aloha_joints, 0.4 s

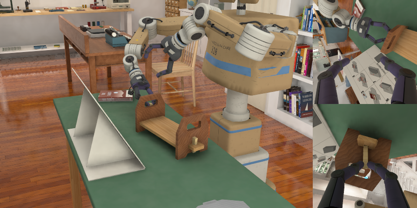R joints 91 25 -115 82 -14 31 -37, 444 -6 99, -6 82 -57, -94 -24 -24, 4, tips 0 -9 145, 0 12 146. L joints 101 37 -75 114 -60 -2 113, 450 56 284, 39 -64 -66, -35 56 -75, 71, tips 0 45 146, 0 -43 146. Torso joints 503. Base. Camera 934 1281 615, -35 -87 -35, -93 38 0
[1.763, 0.645, -1.301, 1.986, -1.056, -0.033, 1.978, 0.57, 0.000, 0.045, 0.146, 0.000, -0.043, 0.146, 1.582, 0.432, -2.010, 1.427, -0.242, 0.544, -0.652, 0.04, 0.000, -0.009, 0.145, 0.000, 0.012, 0.146, 0.503, 0.000, 0.000, 0.000]

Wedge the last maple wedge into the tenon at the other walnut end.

[1.762, 0.645, -1.301, 1.986, -1.055, -0.033, 1.977, 0.57, 0.000, 0.045, 0.146, 0.000, -0.044, 0.146, 1.584, 0.418, -2.008, 1.406, -0.262, 0.570, -0.627, 0.00, 0.000, 0.016, 0.130, 0.000, -0.026, 0.120, 0.503, 0.000, 0.000, 0.000]
